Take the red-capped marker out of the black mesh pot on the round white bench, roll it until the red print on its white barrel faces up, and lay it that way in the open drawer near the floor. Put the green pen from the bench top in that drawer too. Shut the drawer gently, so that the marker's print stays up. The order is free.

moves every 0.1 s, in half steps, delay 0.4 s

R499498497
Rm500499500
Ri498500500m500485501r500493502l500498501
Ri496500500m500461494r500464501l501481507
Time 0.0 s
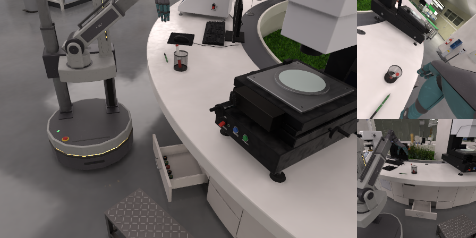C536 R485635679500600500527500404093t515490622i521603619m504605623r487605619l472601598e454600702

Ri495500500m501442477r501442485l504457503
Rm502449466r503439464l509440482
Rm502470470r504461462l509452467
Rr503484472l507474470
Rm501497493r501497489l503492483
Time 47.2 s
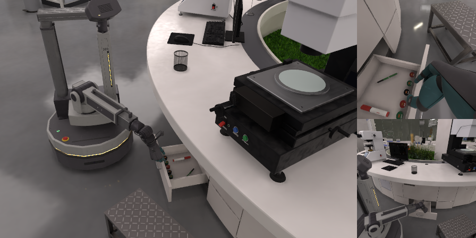C536 R484839606547574548505552415013t515524622i516569623m506536586r492531579l482532571e437786621

R462546506538542504500i500505501
R465548510538542504500i499502500
R467544513536544503500
R470538517530544501500
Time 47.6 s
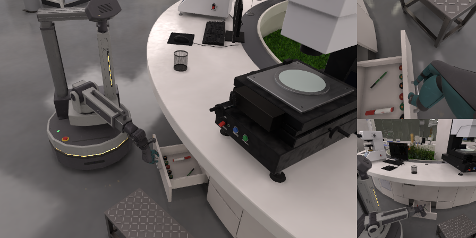C536 R474846607562562548478573435011t515526622i516568623m506536586r492531578l482532570e429791619

R474534519526542501500
R480530519522540499500
R495526520516532499500
R513528519512524499500
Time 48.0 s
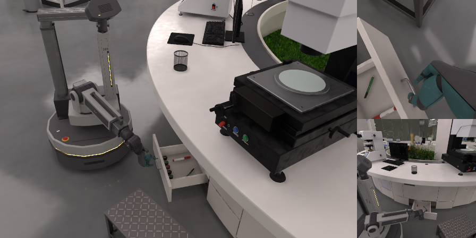C536 R469854609574552541462584462011t515526622i515568623m506536587r492531578l482532570e423799618

R527528517507516499500
R535524514
R534518512
R527514508
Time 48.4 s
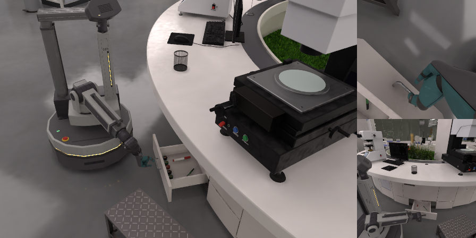C536 R468860613584547528456588484011t515526622i515568623m506536587r492531578l482532570e420805623

R517510506
R508504502
hold
hold
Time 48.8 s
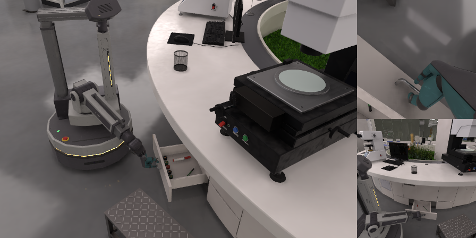C536 R475865616585547526455588486011t515526622i515568623m506536587r492531578l482532570e426809625

R496498500500502500500t499501500i500501500
R492496498500506500500t499504500i500498500
Rt500505500
Rt500504500
Rt500504500i500497500
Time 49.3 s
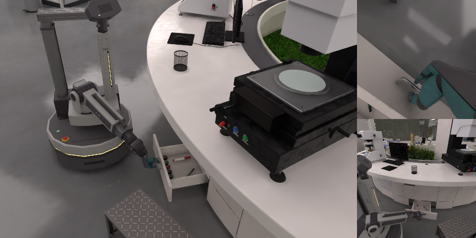C536 R476865616585547526455588486010t515527622i515568623m506536587r492531578l482532570e427809625

R502500501t500504500i500497500
R508498502t500504500i500497499
R514498502t500503500i501496499
R520500505t500503500i500499500
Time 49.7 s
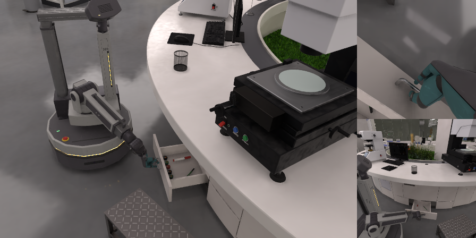C536 R475865616585547524455588488004t515532622i515566623m506536587r492531578l482532570e426809626

R527500508t500503500i500503501
R539500511t500501501i500502501
R547500513t499501501i500499500
R555500514t499501501i500496499
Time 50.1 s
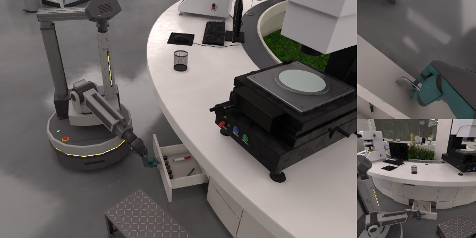C536 R477865616585547524455588487000t515537621i516562622m506536587r492531578l482532570e428809626

R561500515t499502501i500495499
R567500518
R569498519t499499500i499505501
R570498519t501511494i501492498m500498497r500499498l501500499
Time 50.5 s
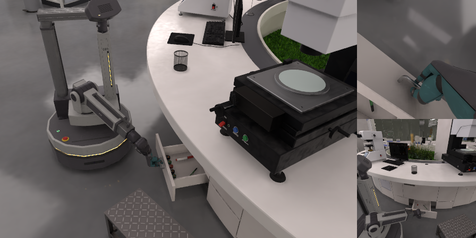C536 R487865619585547524455588488000t516541621i516563622m506537587r492531578l482532570e436809628

R570500519t503523487i504478493m500498496r500499496l501499496
R569500519t504530481i506467486m500498496l502499496
R567496518t503526484i505470487m500498496r500499496l502499496
R564496514t502527484m501498496r500499496l502500496
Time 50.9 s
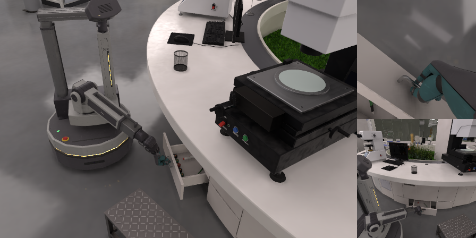C536 R501865623585547524455588487000t516543621i516563622m506537587r492531578l482532570e450809630

R559496514i505471487m501498496r500499496l501500496
R553496514t503526484m501498496r500499496l501499496
R545496512m500498496r500499496l501499496
R540496510r500499496
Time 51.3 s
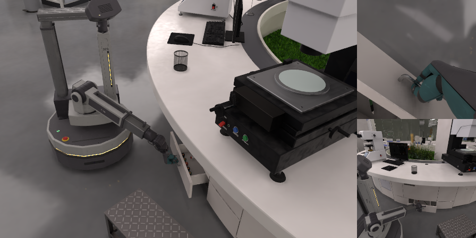C536 R514865627585547524455588488000t517548619i517559622m506537584r492530574l483531565e463810633

R533496509m500498496r500499496
R526496505r500499496l500501499
R522496506
R520496505
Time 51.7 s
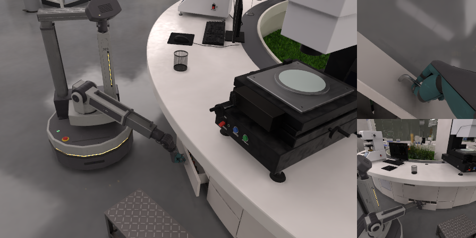C536 R524865630585547524455588488000t517548619i516559622m506537583r492529569l484530560e473811635

R518496504m501498496r500500497l500501499
R516496503
R516496503
R514496504
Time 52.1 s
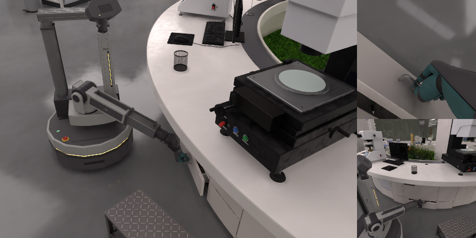C536 R530865631585547524455588488000t517548619i516559622m506537583r492528566l483530558e477811636

R510496502m500499496r499501498
R500496500
hold
R498496499m501499496
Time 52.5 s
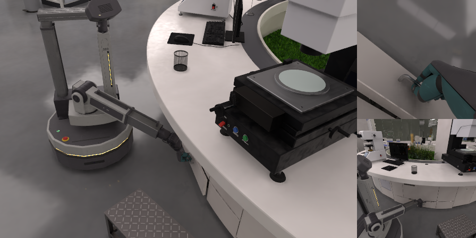C536 R534865632585546524455589488000t517547619i516559622m506537582r492528564l483531557e481811637

hold
R496496498t502521488i504477491m500499497r500500499
Rt500507497i501492498m500499500
Rt500499500i499500500m500500501r499500500
Ri499500500m500500501r499500500
Ri500499500r500500499
Rt500500499i500499500r500500499
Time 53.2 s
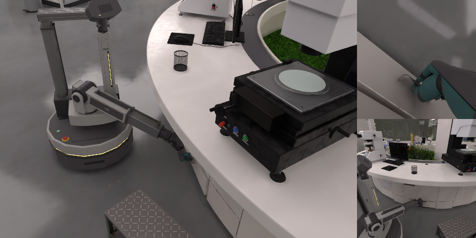C536 R535865633585546524455589488000t517547620i517560622m506537579r492529564l483531556e482811637

Rt500498499i500501500
Rt499489500i499506500m500500502r500500503l500500502
Rt498484501i499508500m500500504r500499505l500499506
Rt498486502i499507500m500500505r500502509l500500510
R498498499t498485503m500500504r500501506l500500505
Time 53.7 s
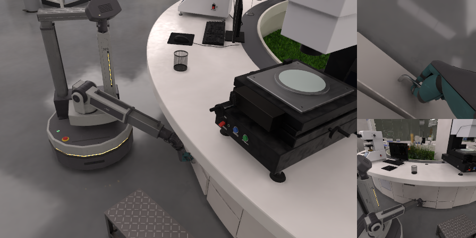C536 R535865632585547524455588487000t517544620i516562622m506537580r492528564l483531556e482811636

R488490497t498485503i500501500m500500501r500501504l500501507
R475482493t498483503i500500501m500500501r499502505l500501506
R463476489t499487502
R457474489t500495500i500503500
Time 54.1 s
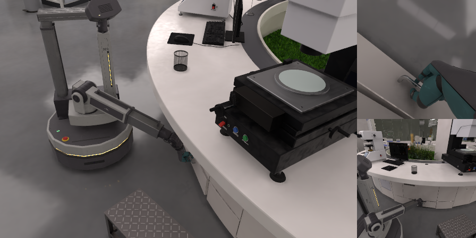C536 R535865632585547524455588487003t516535619i515570622m506537585r492529573l482531564e481811636

R450466488t501499500i500505500l500501502
R448458485t501504500i500501500
R449458485t501501500i500503500
R455464488t500503500i500499500
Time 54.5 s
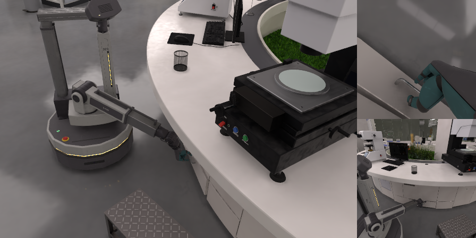C536 R527860630585547524455588487020t514519622i515571623m506537586r491531578l482532570e474806635

R463470489t500498500i500504500
R473476492t500494500i500506500
R485488495t500491500i500509500
Rt500489500i500511499
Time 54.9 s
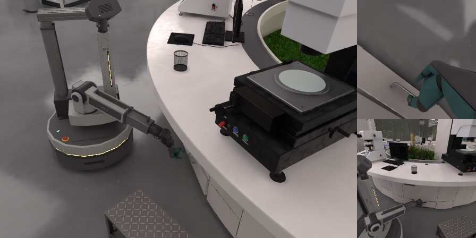C536 R515851627585547524455588487019t515521622i515573623m506537586r491532578l482532570e464799633

Rt500489500i500511499
Rt500488500i500511499
Rt500488500i500511498
Rt500488500i500511498
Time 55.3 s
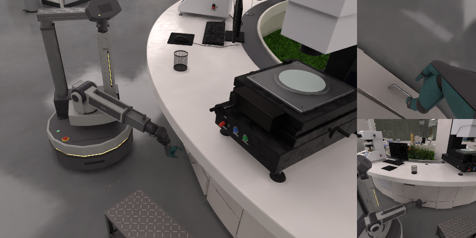C536 R513849626585547524455588487031t515513622i515582623m506537586r491532578l482532570e460796632

Rt500489499i500510497
Rt500492500i500507498
Rt500495500
R500498500
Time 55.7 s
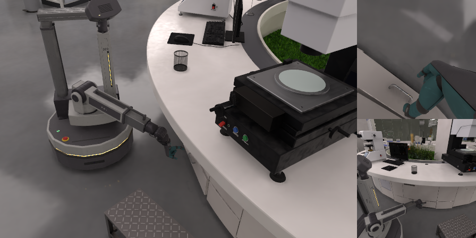C536 R513849626585547524455588487053t515498622i515596621m506537586r491532578l482532570e460796632

hold
hold
hold
hold
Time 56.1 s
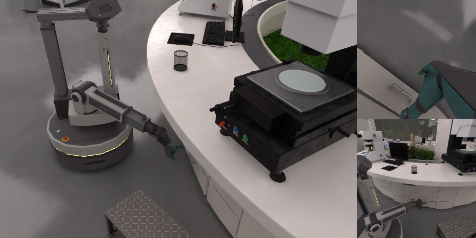C536 R513849626585547524455588487065t515490622i515603619m506537586r491532578l482532570e460796632

hold
hold
hold
hold
